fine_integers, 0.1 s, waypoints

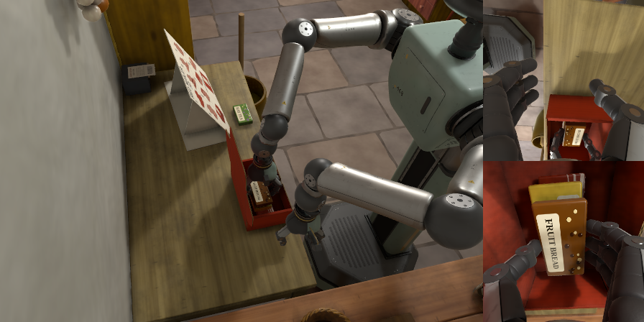R 572 6 902, 0 0 -100, -100 -2 0, 54, tips 0 -37 145, 23 35 146, 0 35 147, -23 35 147. L 522 232 961, 1 0 -100, 100 2 1, 67, tips 0 44 145, 23 -41 147, 0 -41 147, -23 -41 146. Base. Camera 796 666 1961, -14 -59 -79, -97 22 1
57211,617,90181,-22421,21974,67,5440,0,-3719,14500,2303,3480,14624,0,3491,14685,-2303,3483,14670,52167,23230,96102,21971,22357,15,6723,0,4364,14501,2303,-4102,14702,0,-4129,14660,-2303,-4106,14639,0,0,0

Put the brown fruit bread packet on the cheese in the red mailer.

57207,655,89615,-22391,21957,52,3926,0,-3115,14415,2303,3163,14602,0,3136,14601,-2303,3120,14586,52129,23219,96132,21974,22363,35,6754,0,4318,14500,2303,-4139,14704,0,-4088,14646,-2303,-4093,14634,-5,26,-2
